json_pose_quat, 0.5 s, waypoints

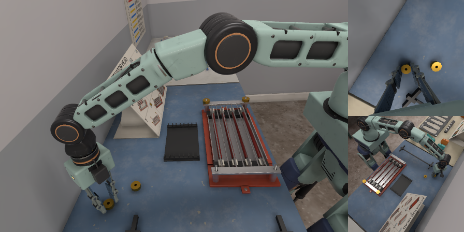R 701 107 27, -1 0 -100, -62 -79 0, 29. Base. Camera 451 459 564, 8 -82 -57, -100 -4 -8
{"arm": {"position": [0.701, 0.107, 0.027], "rotation": [0.000, -0.945, 0.326, 0.005], "gripper": 0.029}, "base": [0.000, 0.000, 0.000]}

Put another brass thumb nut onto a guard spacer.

{"arm": {"position": [0.700, 0.107, 0.041], "rotation": [0.001, -0.945, 0.327, 0.004], "gripper": 0.020}}
